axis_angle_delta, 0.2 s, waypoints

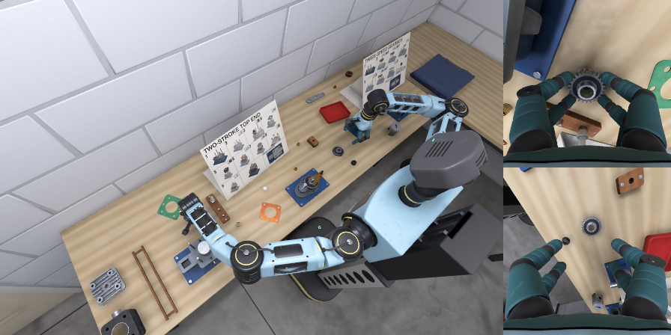R 358 -269 180, 1 0 -100, 94 -35 1, 64, tips 19 -40 131, 19 40 131, -19 40 131, -19 -40 131. L 489 515 30, 0 0 -100, 87 49 0, 36, tips 19 25 130, 19 -26 131, -19 -24 130, -19 23 130. Base. Camera 159 538 1068, 34 -31 -88, -61 -79 4

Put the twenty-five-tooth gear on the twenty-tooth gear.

right position: 0.0 0.0 0.0; gripper: 6.5; thumb: 0.0 0.0 0.0; index: 0.0 0.0 0.0; middle: 0.0 0.0 0.0; ring: 0.0 0.0 0.0
left position: 0.0 0.0 0.6; rotation: -0.43 0.80 -0.42 0.1; gripper: 2.1; thumb: -0.1 -2.0 -0.7; index: 0.0 3.3 -1.4; middle: 0.0 3.0 -1.3; ring: 0.0 -3.0 -1.3
base: 0.0 0.0 0.0
